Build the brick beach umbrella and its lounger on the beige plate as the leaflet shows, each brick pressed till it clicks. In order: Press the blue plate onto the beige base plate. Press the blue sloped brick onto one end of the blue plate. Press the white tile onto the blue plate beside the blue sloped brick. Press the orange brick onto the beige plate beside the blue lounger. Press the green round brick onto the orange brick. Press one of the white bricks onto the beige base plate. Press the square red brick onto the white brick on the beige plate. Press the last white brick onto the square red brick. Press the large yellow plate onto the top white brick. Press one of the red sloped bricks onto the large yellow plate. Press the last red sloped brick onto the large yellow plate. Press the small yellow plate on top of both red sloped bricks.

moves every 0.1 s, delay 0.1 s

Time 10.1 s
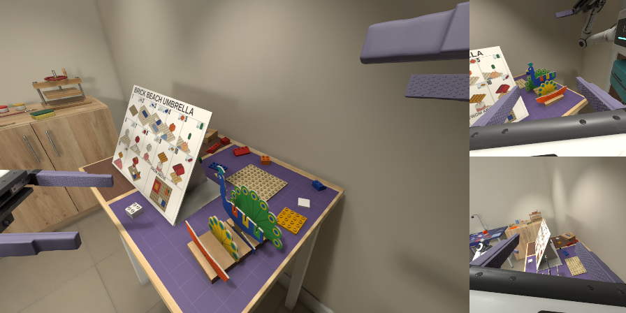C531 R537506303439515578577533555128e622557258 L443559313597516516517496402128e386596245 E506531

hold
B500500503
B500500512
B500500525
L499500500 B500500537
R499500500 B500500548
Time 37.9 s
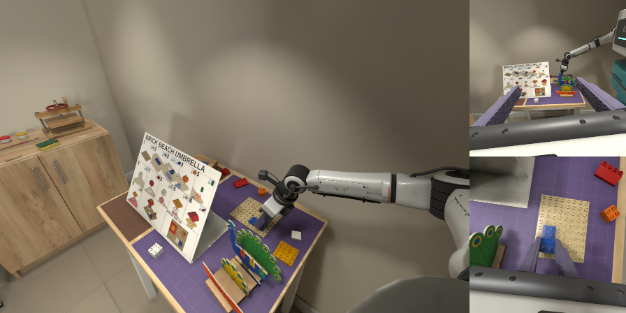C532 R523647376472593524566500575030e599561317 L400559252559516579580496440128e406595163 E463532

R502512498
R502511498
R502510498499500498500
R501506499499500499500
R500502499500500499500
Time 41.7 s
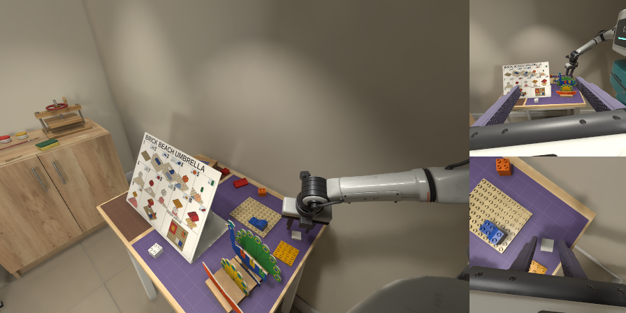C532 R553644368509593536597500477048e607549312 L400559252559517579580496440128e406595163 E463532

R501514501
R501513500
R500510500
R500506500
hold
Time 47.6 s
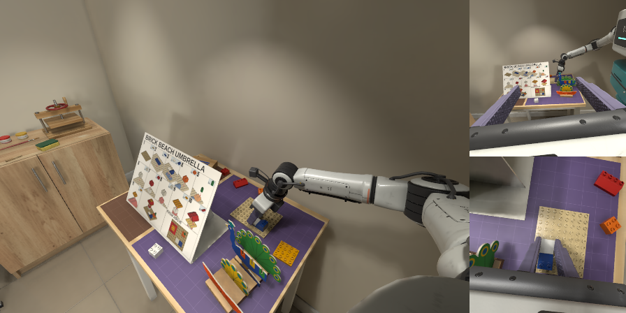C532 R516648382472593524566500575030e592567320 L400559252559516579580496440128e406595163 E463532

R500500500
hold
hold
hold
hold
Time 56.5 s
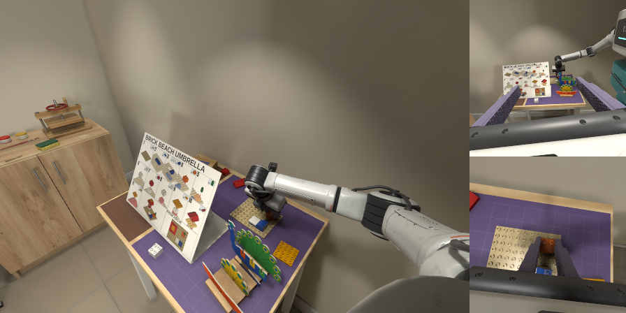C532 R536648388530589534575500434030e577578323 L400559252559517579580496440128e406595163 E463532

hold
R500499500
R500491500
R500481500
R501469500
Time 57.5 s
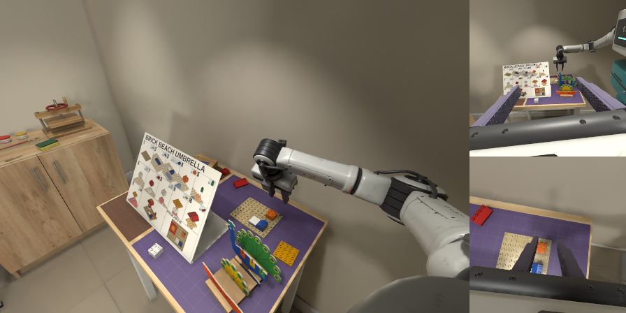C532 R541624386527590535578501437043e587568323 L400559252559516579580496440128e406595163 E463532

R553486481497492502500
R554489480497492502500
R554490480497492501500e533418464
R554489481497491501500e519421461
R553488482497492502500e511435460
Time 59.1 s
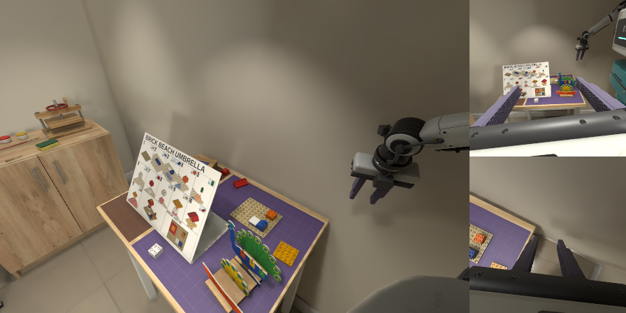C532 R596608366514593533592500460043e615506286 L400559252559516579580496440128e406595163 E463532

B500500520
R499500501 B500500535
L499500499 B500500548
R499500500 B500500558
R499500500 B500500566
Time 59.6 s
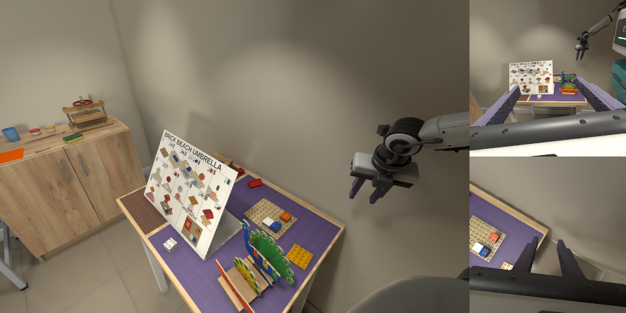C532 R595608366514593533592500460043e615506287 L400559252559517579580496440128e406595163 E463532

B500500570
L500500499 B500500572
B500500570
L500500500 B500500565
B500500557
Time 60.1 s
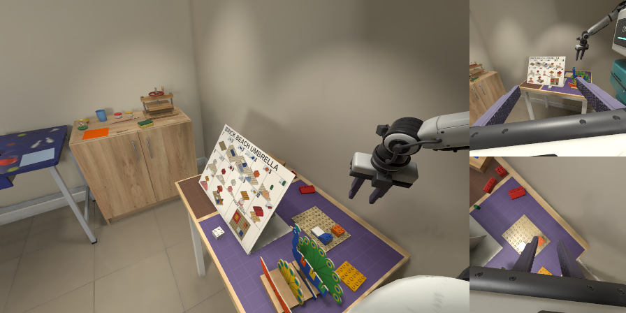C532 R595608366514593533592500460043e615507287 L400559252559517579580496440128e406595163 E463532

B500500547
B500500535
R501500500 L501500501 B500500521
R501500499
R502500499 L501500501
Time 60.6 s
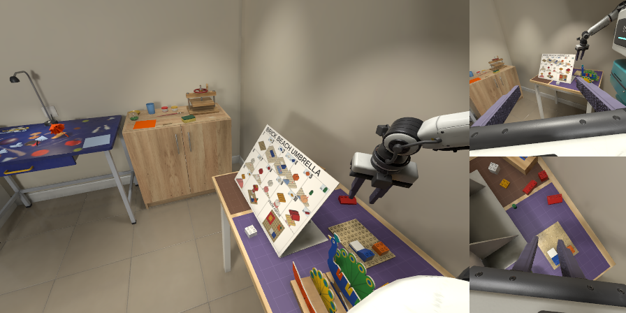C532 R595608366515593533592499460043e615507287 L400559252559516579580496440128e406595163 E463532

hold
hold
hold
R497499512500496500489
R495500525500491500500
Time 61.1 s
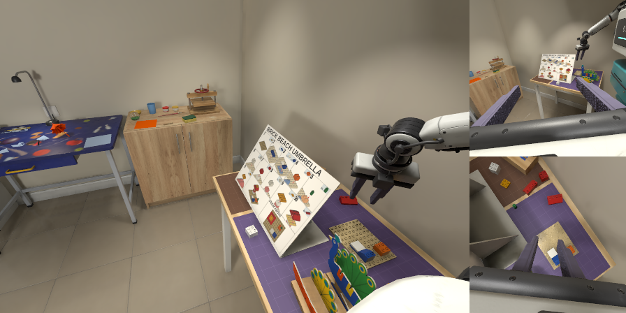C532 R596608366514593533592500460043e615506286 L400559252559516579580496440128e406595163 E463532

R498506534501484501500
R503513539501479502500
R505524541502478501500
R504534541502479501500
R499540540501480501500
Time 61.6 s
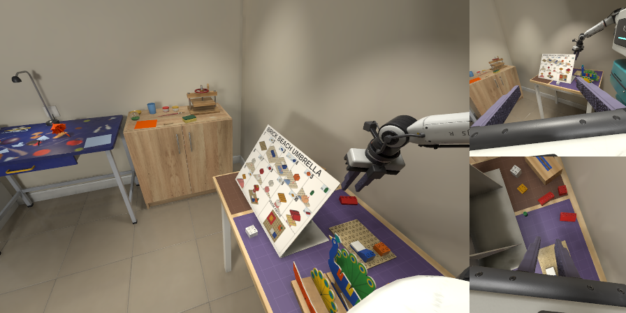C532 R596614384502593536599502490032e616518296 L400559252559516579580496440128e406595163 E463532

R494542539502481500500
R485541537502482499500
R476535535502482499500
R464524529501482498500
R457512522501483498500
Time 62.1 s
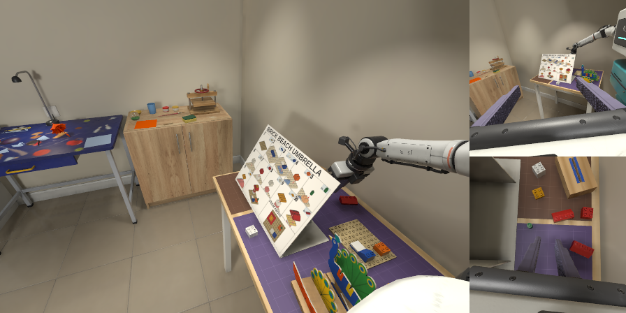C532 R590635405488593536597503526032e608544312 L400559252559517579580496440128e406595163 E463532

R461509515502487498500
R471511509502491499500
R485511505501495500500
R496509502
R500505500
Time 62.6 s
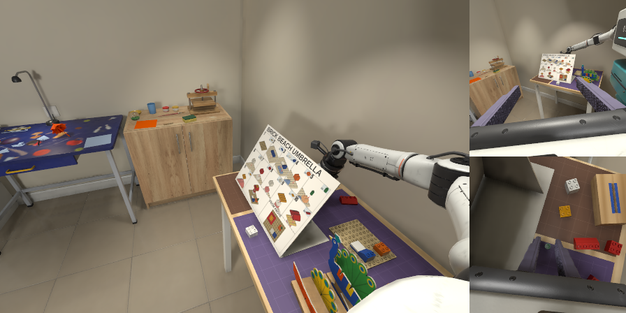C532 R573642413482592534589500546032e598556319 L400559252559517579580496440128e406595163 E463532

hold
hold
R500500500
R500501500
R501506499
R503511499
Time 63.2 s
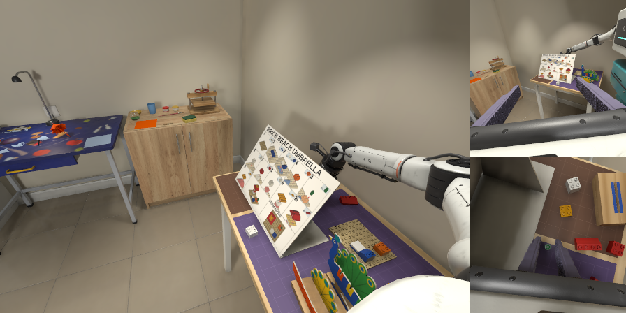C532 R573643413482592534589500546032e598557320 L400559252559517579580496440128e406595163 E463532

R503513499
R501512499
R501510500
R500507500
hold
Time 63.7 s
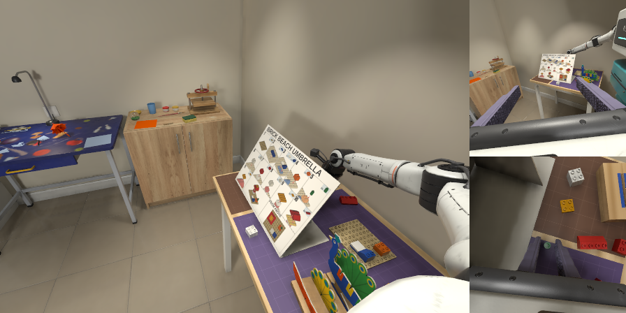C532 R574650412482592534589500546032e596560320 L400559252559517579580496440128e406595163 E463532

hold
hold
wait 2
Re500507498
Re500511496
Re499512496
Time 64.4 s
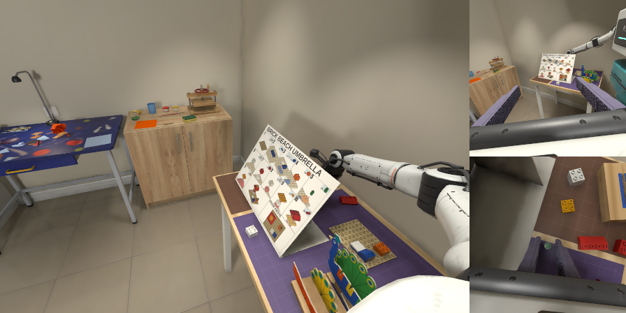C532 R574650412482592534589500546032e596561320 L400559252559516579580496440128e406595163 E463532

Re499512496
Re498512497
Re498511497
Re497512497
Re496514496
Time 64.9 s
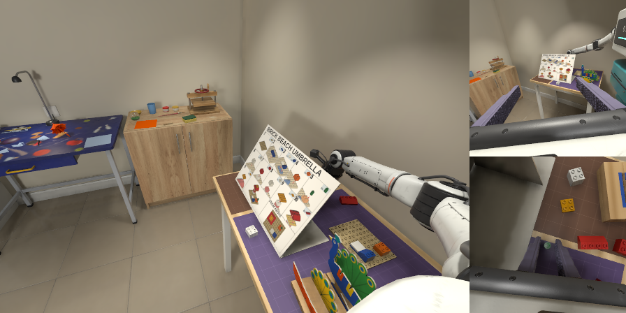C532 R574650412482592534589500546032e595568317 L400559252559517579580496440128e406595163 E463532

hold
hold
hold
R500500501500500500468
hold
hold
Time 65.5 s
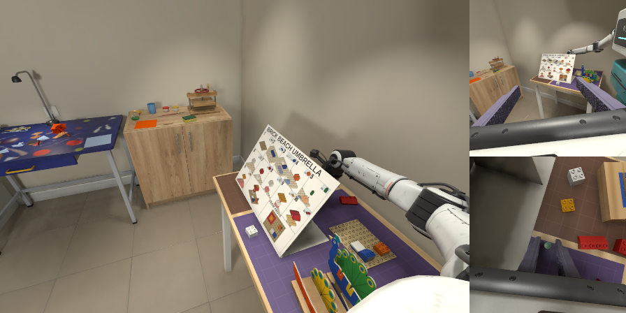C532 R574650412482592534589500546032e594571316 L400559252559517579580496440128e406595163 E463532

hold
hold
hold
R500498499
R501491498500501500500
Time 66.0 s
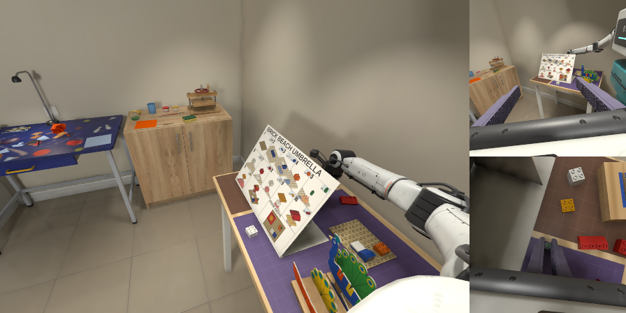C532 R574650412482592534589500546014e594571316 L400559252559517579580496440128e406595163 E463532

R505485496500504500500
R513485486500509500500
R520487476500513500500
R523490471501513500500
R523495469500513501500
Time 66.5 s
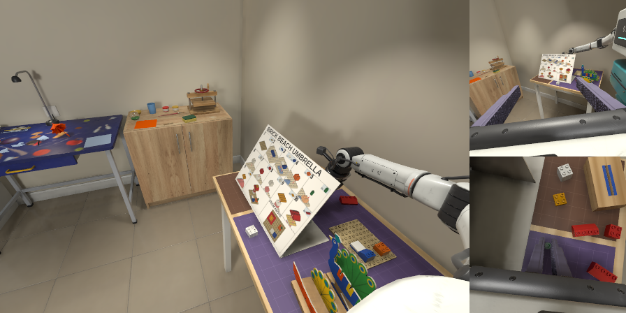C532 R579644406487592536594499534014e605562311 L400559252559516579580496440128e406595163 E463532

R524498464499515501500e499410509 Le500500500
R529498459499517500500
R539493455500520500500
R538492456500520500500e466441512
R533492458499519500500e448452523
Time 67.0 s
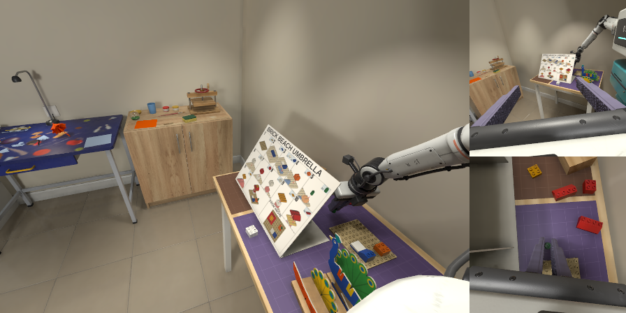C532 R594641386498592540600500506014e604521313 L400559252559516579580496440128e406595163 E463532

R528491459498517500500e448466522
R529489462499517499500
R531489461500517500500
R531492462500516500500
R527496466499515500500e498495498
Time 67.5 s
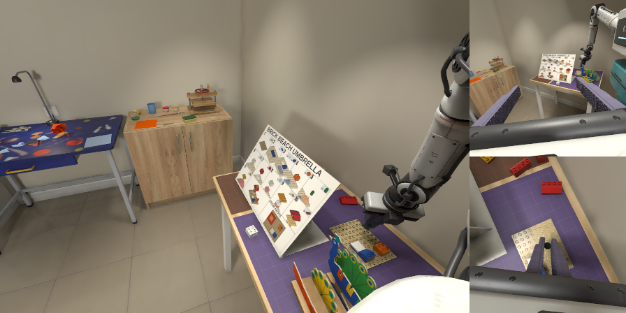C532 R611636363511592537596500472014e583503321 L400559252559517579580496440128e406595163 E463532

R520503475499511500500
R511510486500506500500
R505512495
R501509499
R500504500
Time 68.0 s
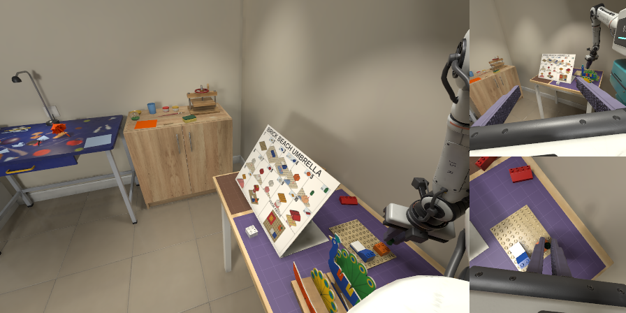C532 R620638352517592535590500456014e584505322 L400559252559517579580496440128e406596163 E463532

hold
hold
R500504500
R500506499
R500507499
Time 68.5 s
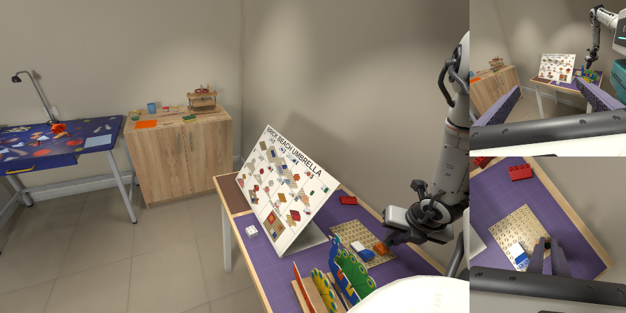C532 R620640352517592535590500456014e584507322 L400559252559516579580496440128e406595163 E463532

R500507499
R501506499
R500505500
R500503501
R501501502
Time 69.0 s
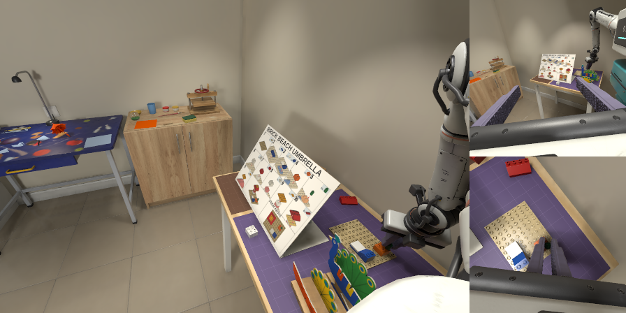C532 R620643351517592535590500456014e585510324 L400559252559517579580496440128e406595163 E463532

R499501501
R498501499
R499501497
R502502497
R502504498499501500500
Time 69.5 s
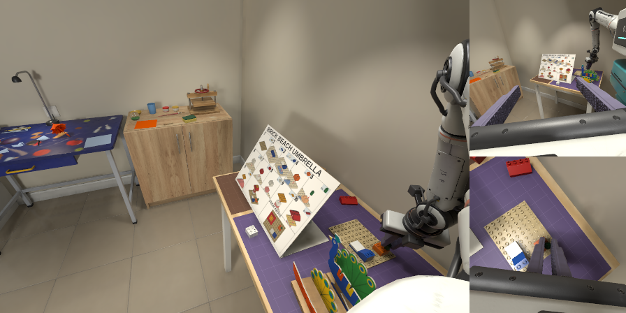C532 R620643352517592535590500456014e584510324 L400559252559517579580496440128e406595163 E463532

R501505500
hold
R500503500
hold
R500502501
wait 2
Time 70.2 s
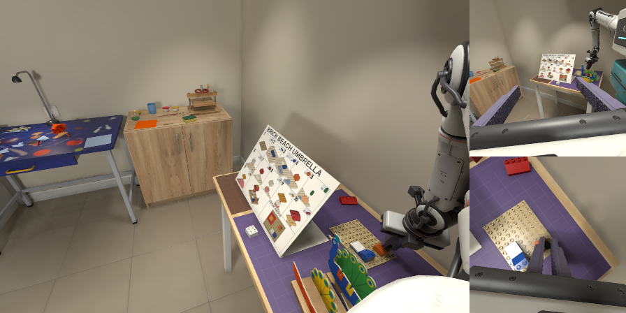C532 R621644351517592534590500456014e585510324 L400559252559516579580496440128e406595163 E463532

R500501500
hold
hold
hold
R500500500
hold
hold
hold
R500500500500500500534
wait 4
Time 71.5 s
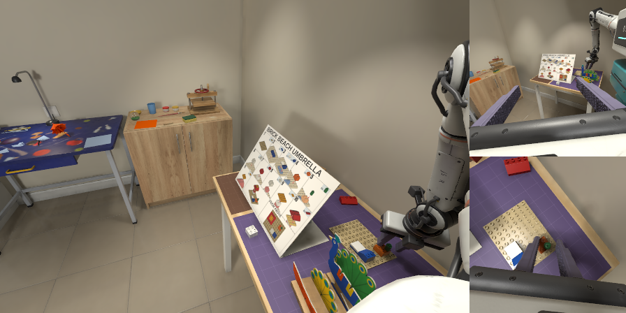C532 R620644351517592534590500456048e585510324 L400559252559517579580496440128e406595163 E463532

hold
hold
Re507498495
Re513497491
Re514497490
Re512498491
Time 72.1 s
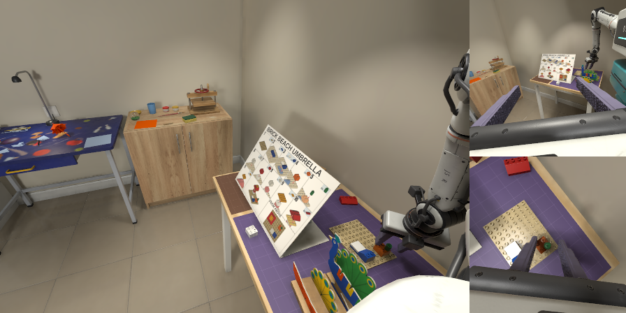C532 R620644351517592534590500456048e587510322 L400559252559516579580496440128e406596163 E463532

R500494500
R500486500
R499473501500499500500
R497462502500497500500
R495457503501495501500
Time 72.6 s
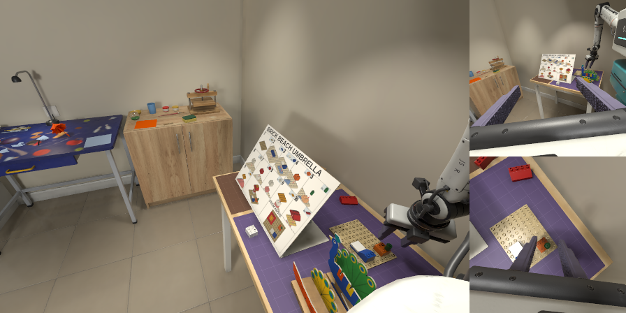C532 R620635351517592535590500457048e590503316 L400559252559517579580496440128e406595163 E463532

R493457503501494501500
R490458503501494502500
R486458504501492502500e528483438
R482458504501490502500e530493436
R475460503502488503500e525500442
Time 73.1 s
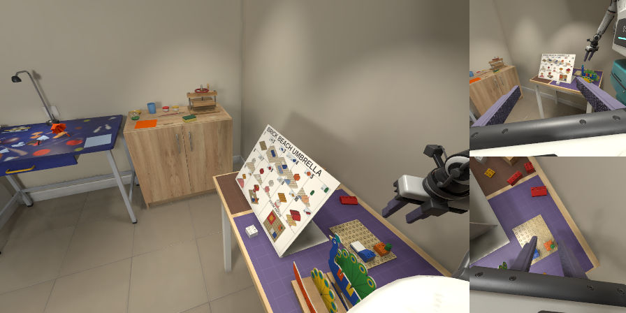C532 R615611353510592538595503469048e599487290 L400559252559516579580496440128e406595163 E463532

R463462501502484504500
R453469497501483504500
R446482490501483504500
R443496485501485503500
R442506484500487502500
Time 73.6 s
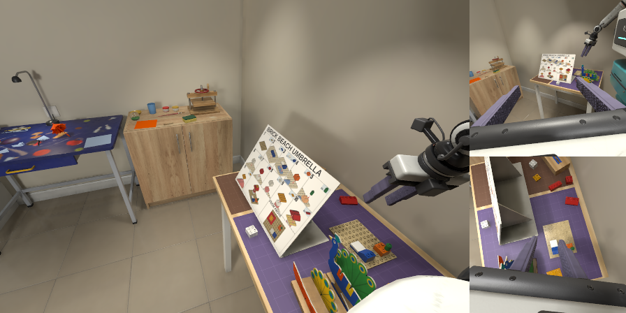C532 R591596351492591541600509498048e606487267 L400559252559516579580496440128e406595163 E463532

R442511485499489501500e486490520
R441512488499490500500e490496526
R441509494499491500500e503509528
R442501505499492499500e519528530
R446491517499494498500e516531536
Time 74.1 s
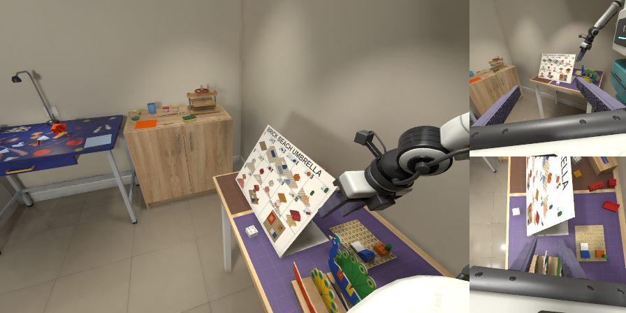C532 R559600345486592537598508517048e601484277 L400559252559517579580496440128e406596163 E463532

R451483526500495497500
R455477531500495497500
R458472533499496497500e482507537
R461470532499497497500e474499532
R462469530500497498500e470493526
